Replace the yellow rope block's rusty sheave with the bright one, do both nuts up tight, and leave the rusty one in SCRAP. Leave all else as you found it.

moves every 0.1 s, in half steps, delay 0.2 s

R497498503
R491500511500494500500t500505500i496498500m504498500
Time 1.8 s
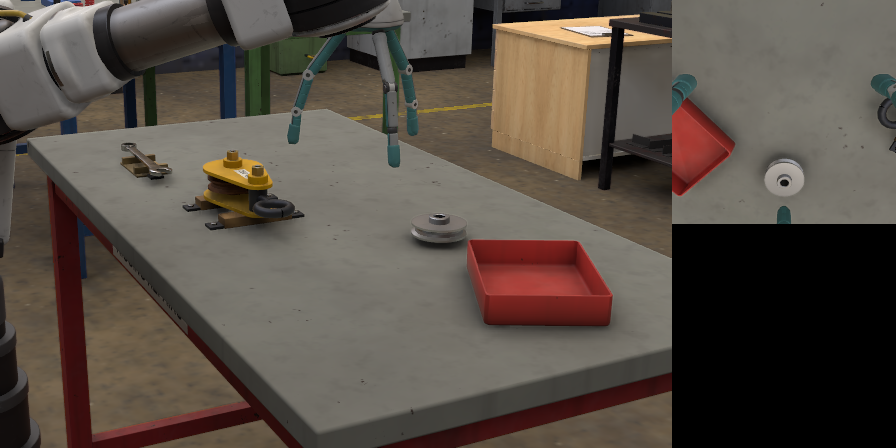C518 R511581595500600500469500595175t500404700i583548700m417548700e497520508

R480504523500484500500
R471510536500476500500t500505500i496498500m504498500
R466512543500472500500t500505500i496498500m504498500
R466512543500472500500t500509500i492495500m508495500
R464512541500472500500t500505501i494496502m506496502
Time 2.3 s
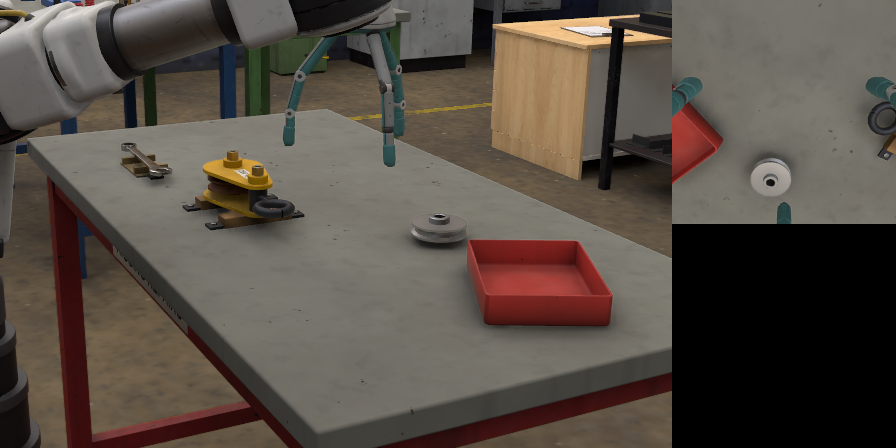C518 R508582598500600500460500592168t500410700i579545700m421545700e498520510

R464512541500472500500t500518503i478487504m522487504
R464512541500472500500t500503499i499499499m501499499
R466512543500470500500t500505498i498499497m502499497
R466512543500470500500t500504498i500500497m500500497
R466512543500472500500t500511500i492496499m508496499
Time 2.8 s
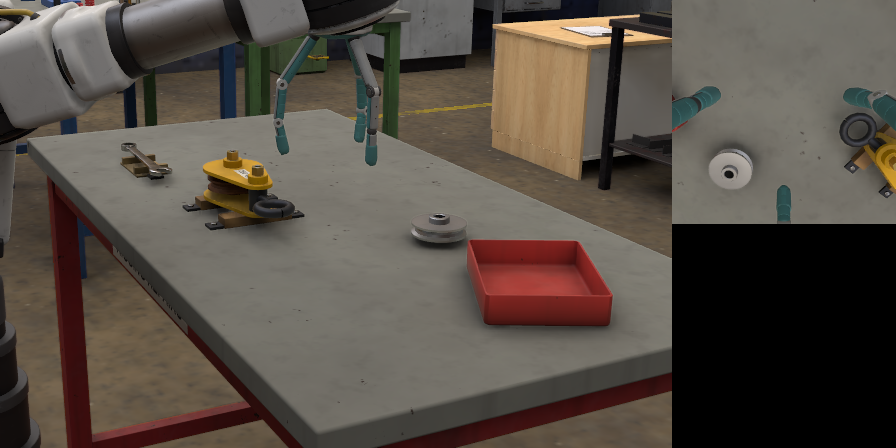C518 R501585607500600500442500581136t500424701i564537702m436537702e500521518

R464512541500472500500t500504501i496498501m504498501
R464512541500472500500t500516501i480489501m520489501
R464512541502472499500t500502500i498499500m502499500
R466512543502472499500t500506499i496498499m504498499
R466510543500470500500t500503499i499499499m501499499
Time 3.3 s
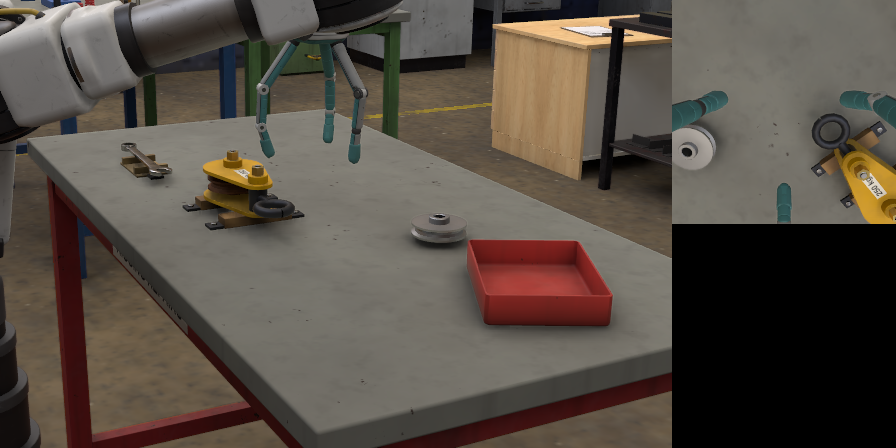C518 R494589616500600500425500567107t500439701i551530701m449530701e501522527

R466512543500470500500t500511499i491495499m509495499
R466512543500472500500t500512500i490494500m510494500
R464512541500472500500t500512500i490494500m510494500
R464512541500472500500t500507500i491495500m509495500
R466512543500472500500t500518497i477486496m523486496
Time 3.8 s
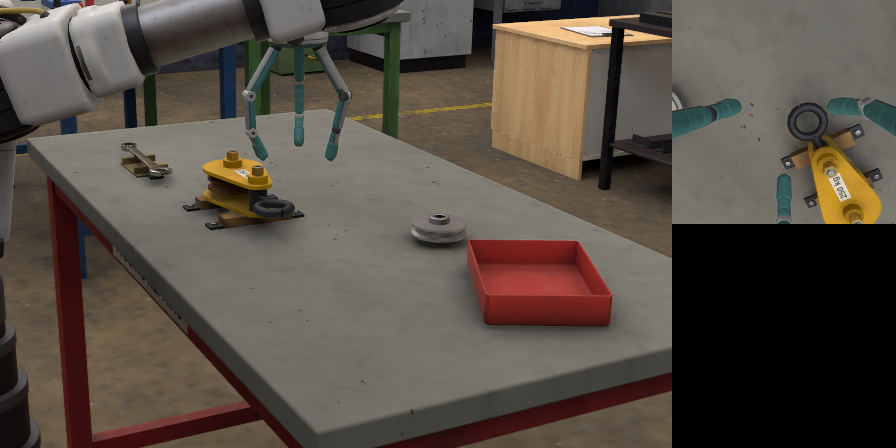C518 R487592625500600500413500549089t500450699i544526699m456526699e502523537

R466512543500472500500t500503500i498499500m502499500
R466512543500470500500t500504501i499499501m501499501
R464512541500470500500t500503502i500500502m500500502e496504541
R464512541502472499500t500511500i492496500m508496500
R464512541502472499500t500505499i494496499m506496499
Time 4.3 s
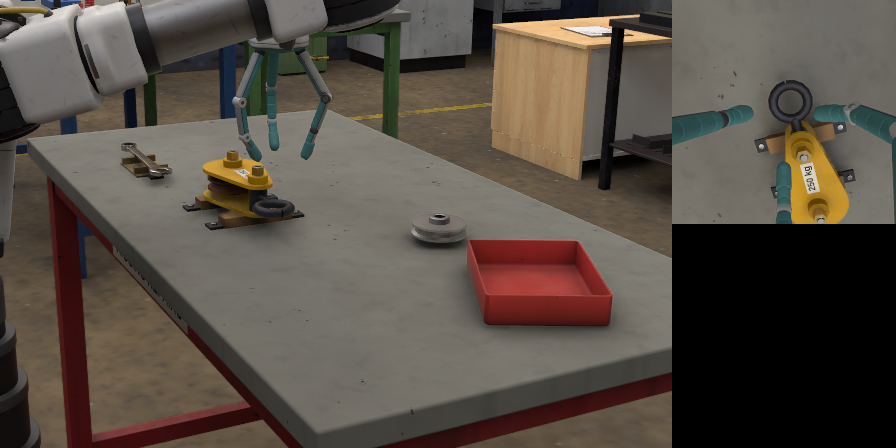C518 R480594634500600499404500529065t500461699i534519699m466519699e502525547

R468512539502474499500t500516496i479488494m521488494
R471510536500476500500t500504500i497498500m503498500
R478506527500482500500i499499502m501499502
Rt500501501i498499501m502499501
R494500505t500518495i477487492m523487492
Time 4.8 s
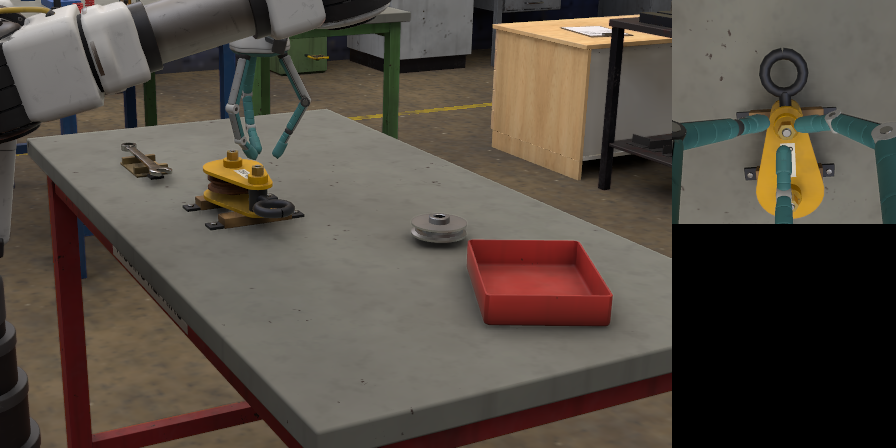C518 R474597642500600500400500510031t500476698i518510697m482510697e500526557

Rt500501500i500501500m500501500
Rt500495502i508505503m492505503
hold
Rt500498501
hold
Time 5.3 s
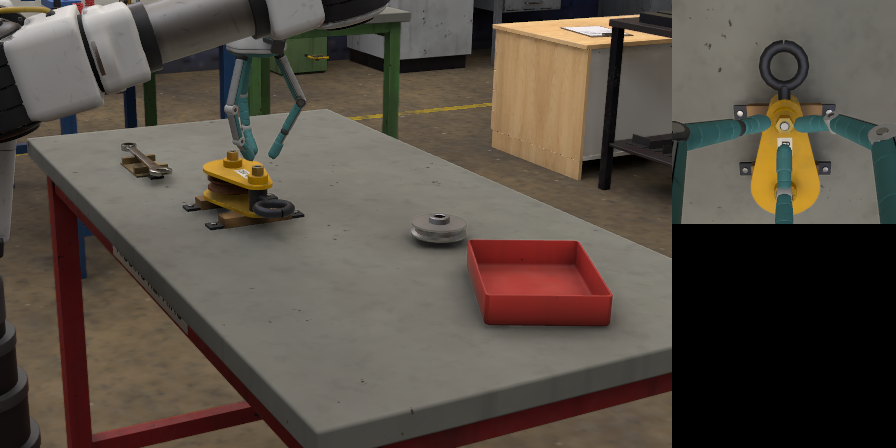C518 R473598643500600500400500507030t500477699i518511699m482511699e500526559

R497498503
R494498502
hold
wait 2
R498500501i499499500m501499500
R498510501500498500500t500501500i498499500m502499500
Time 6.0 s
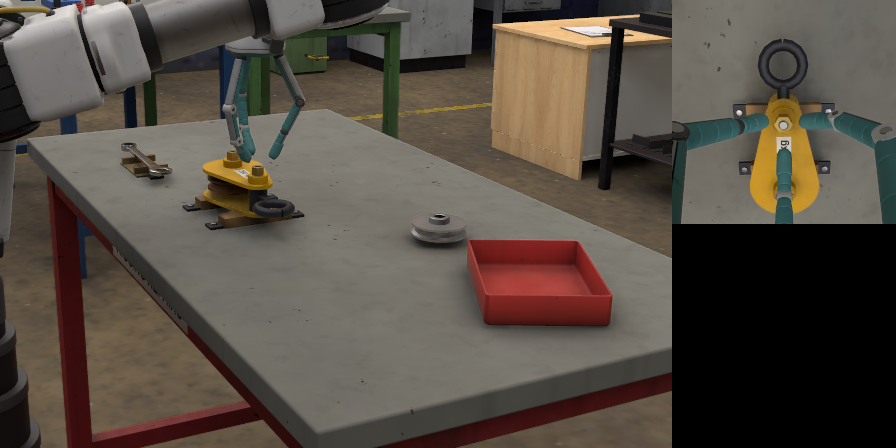C518 R472598643500600500400500507033t500477699i520512700m480512700e500526559

R500522500t500507498i492495497m508495497
R499528498500498500500t500502500i498499500m502499500
R497524500500498500500t500503499i496497499m504497499
R497516500t500507498i490494497m510494497
R497510503t500503501i498499501m502499501
Ri499500502m497502502
